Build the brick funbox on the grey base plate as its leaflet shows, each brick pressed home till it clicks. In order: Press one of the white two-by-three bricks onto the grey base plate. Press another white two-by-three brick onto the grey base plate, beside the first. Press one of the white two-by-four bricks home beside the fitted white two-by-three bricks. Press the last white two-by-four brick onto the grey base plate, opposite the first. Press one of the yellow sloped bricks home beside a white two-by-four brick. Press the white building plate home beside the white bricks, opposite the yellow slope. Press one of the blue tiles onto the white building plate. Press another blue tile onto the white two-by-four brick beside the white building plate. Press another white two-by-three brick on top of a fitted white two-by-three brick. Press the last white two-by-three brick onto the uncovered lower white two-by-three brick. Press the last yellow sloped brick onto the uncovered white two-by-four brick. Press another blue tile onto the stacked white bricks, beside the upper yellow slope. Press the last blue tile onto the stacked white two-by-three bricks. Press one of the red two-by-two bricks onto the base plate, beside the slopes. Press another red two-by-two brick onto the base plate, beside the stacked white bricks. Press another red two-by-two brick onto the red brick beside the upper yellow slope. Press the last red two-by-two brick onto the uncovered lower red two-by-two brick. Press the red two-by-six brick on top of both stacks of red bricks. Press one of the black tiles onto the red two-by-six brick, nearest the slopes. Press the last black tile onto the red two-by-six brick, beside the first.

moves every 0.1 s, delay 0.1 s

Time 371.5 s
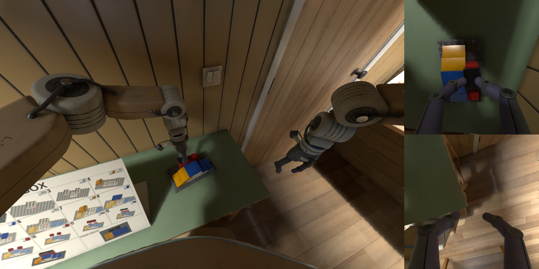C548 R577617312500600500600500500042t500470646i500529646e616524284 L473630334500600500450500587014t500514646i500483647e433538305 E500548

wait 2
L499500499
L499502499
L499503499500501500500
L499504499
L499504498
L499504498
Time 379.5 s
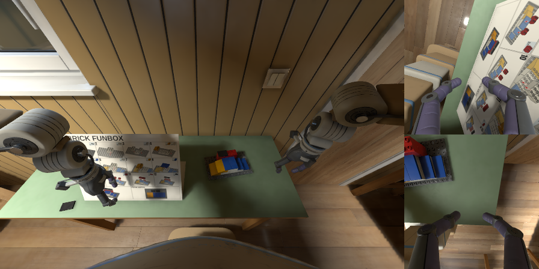C548 R577617312500600500600500500042t500470646i500529646e616524284 L410624293500600500465500594039t500528646i500473647e364530271 E500548

L437511495501506501500
L437511495501506501500
L437511495500505501500
L438512496500504501500
L440515496501504502500
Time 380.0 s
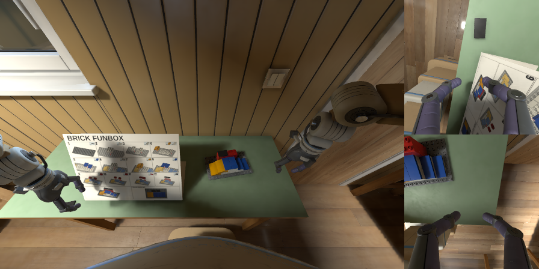C548 R577617312500600500600500500042t500470646i500529646e617524285 L376631291502600499474501597039t500528646i500473647e354537247 E500548

L444517496501504502500
L460518498
L477517500501501501500
L491509501501501501500
hold
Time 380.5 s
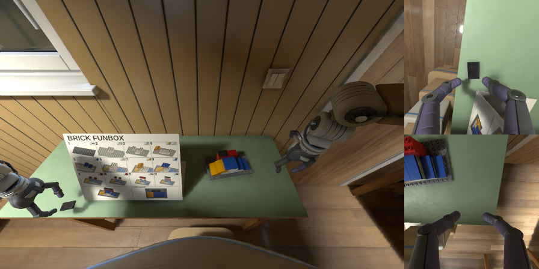C548 R577617312500600500600500500042t500470646i500529646e617524285 L354641289501600499479501598039t500528646i500473647e354539245 E500548

L501498500
hold
hold
hold
L502498500
hold
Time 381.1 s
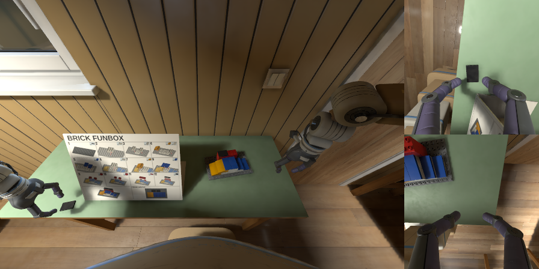C548 R577617312500600500600500500042t500470646i500529646e617524285 L354641289500600500479500598039t500528646i500473647e354539245 E500548

hold
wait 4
L502505500t500496500i500505500e502504506
L503513501e503507509
L503516501t500496500i500505500
L502515500t500496500i500505500
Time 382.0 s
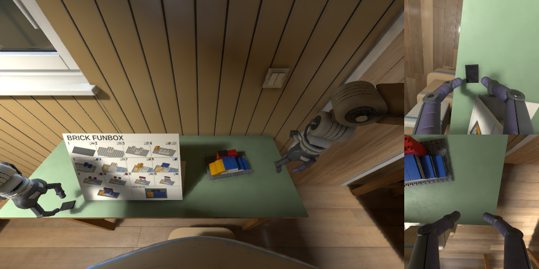C548 R577617312500600500600500500042t500470646i500529646e617524285 L355645290500600500479500598032t500525646i500476647e355541248 E500548

L501511499t500496500i500505500
L501507499t500496500i500505500
L501502499t500496500i500505500
Lt500496500i500505500
Lt500496500i500505500
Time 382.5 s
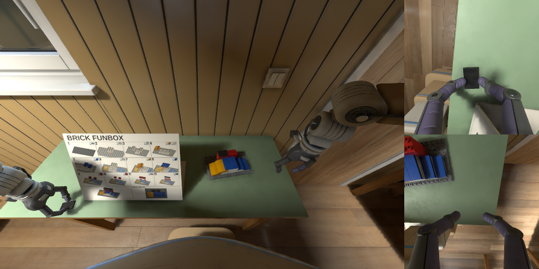C548 R577617312500600500600500500042t500470646i500529646e617524284 L355650290500600500479500598020t500519646i500483647e355542250 E500548

Lt500496501i500506500
Lt500496501i500506500
Lt500499500i500503499
Lt500496497i500508496
Lt500493496i500513494
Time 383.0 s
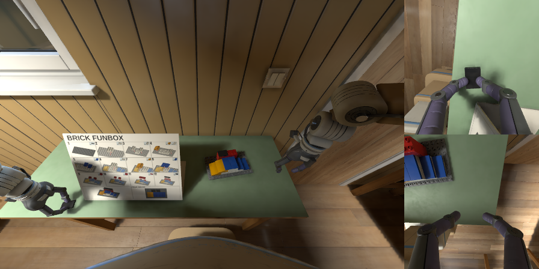C548 R577617312500600500600500500042t500470646i500529646e616524285 L355649290500600500479500598014t500517647i500486648e355542250 E500548

Lt500491496i500514494
hold
hold
L501494499
L501489499
L501483499
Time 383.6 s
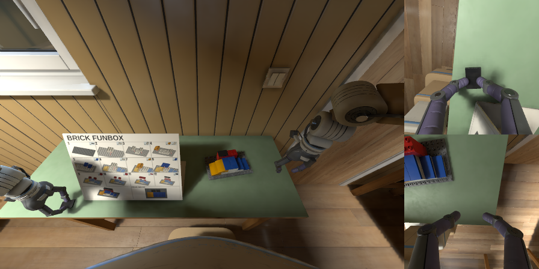C548 R577617312500600500600500500042t500470646i500529646e617524284 L355648290500600500479500598014t500518646i500487647e355542248 E500548

L502478499
L509472500
L519467500
L536467501
L551471502
